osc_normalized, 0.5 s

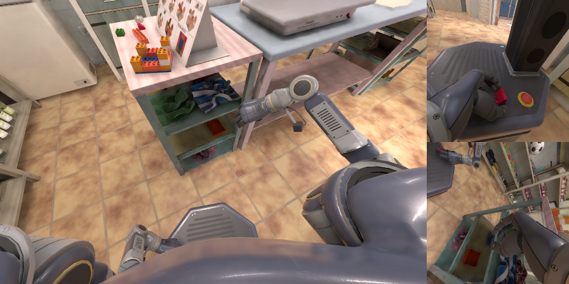R 458 -199 702, 43 7 -90, -17 99 0, 14, tips 15 32 124, 24 61 126, 6 61 125, -10 40 66, -22 39 59. L 11 180 275, -70 -11 -70, -15 99 0, 44, tips 15 -17 124, 24 -76 125, 6 -77 125, -10 -40 67, -21 -39 60. Base. Camera 100 -12 1156, 53 -9 -84, -17 -99 0

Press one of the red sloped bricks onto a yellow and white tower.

[0.000, 0.000, 0.000, 0.000, 0.000, 0.000, 0.70, 0.000, 0.000, 0.000, 0.000, 0.000, 0.000, 0.000, 0.000, 0.000, 0.000, 0.000, 0.000, 0.000, 0.000, 0.000, -0.005, -0.004, -0.004, 0.000, 0.000, 0.000, 0.53, -0.001, -0.076, 0.000, -0.005, 0.077, 0.000, 0.000, 0.067, 0.000, 0.000, 0.000, 0.000, 0.000, 0.000, 0.000, 0.000, 0.000, 0.000]
